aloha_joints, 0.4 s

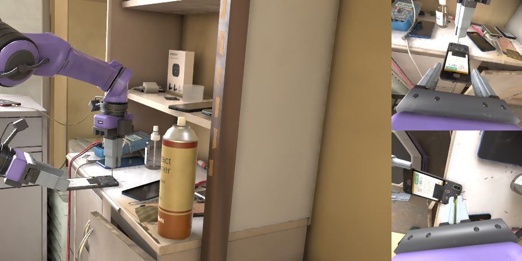R joints 118 -18 34 44 4 -90 127, 589 51 52, 0 0 -100, 89 45 0, 7. L joints 129 5 42 136 4 95 118, 459 54 17, 91 -5 -41, -5 -100 0, 72. Torso joints 485. Camera 237 -937 350, 50 84 -19, 86 -50 7
[2.256, 0.094, 0.737, 2.376, 0.073, 1.661, 2.059, 0.77, 2.065, -0.315, 0.587, 0.775, 0.075, -1.575, 2.224, 0.07, 0.485]

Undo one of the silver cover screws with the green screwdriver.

[2.257, 0.095, 0.738, 2.377, 0.074, 1.661, 2.058, 0.74, 2.069, -0.316, 0.588, 0.774, 0.079, -1.581, 2.226, 0.00, 0.485]
